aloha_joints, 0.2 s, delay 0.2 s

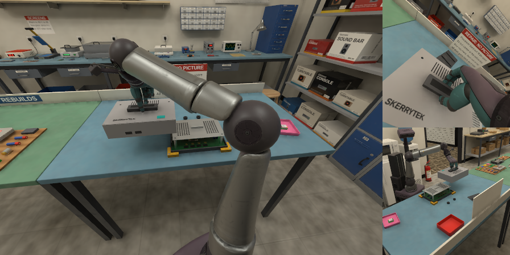R joints 33 22 72 67 -48 79 48, 571 91 1061, 0 0 -100, 96 -29 0, 30, tips 14 24 124, 23 69 125, 6 69 125, -10 43 56, -22 42 51. Torso joints 442. Base. Head -24 37. Camera 21 118 1341, 73 -32 -60, -41 -91 0
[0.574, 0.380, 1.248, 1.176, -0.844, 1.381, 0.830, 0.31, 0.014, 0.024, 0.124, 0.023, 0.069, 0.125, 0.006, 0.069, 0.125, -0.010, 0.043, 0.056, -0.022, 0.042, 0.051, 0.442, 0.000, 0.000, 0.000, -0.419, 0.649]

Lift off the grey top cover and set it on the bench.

[0.377, 0.477, 1.157, 1.317, -0.987, 1.270, 1.073, 0.16, 0.017, 0.060, 0.109, 0.021, 0.049, 0.119, 0.005, 0.050, 0.118, -0.010, 0.043, 0.056, -0.021, 0.041, 0.051, 0.441, 0.000, 0.000, 0.000, -0.418, 0.649]
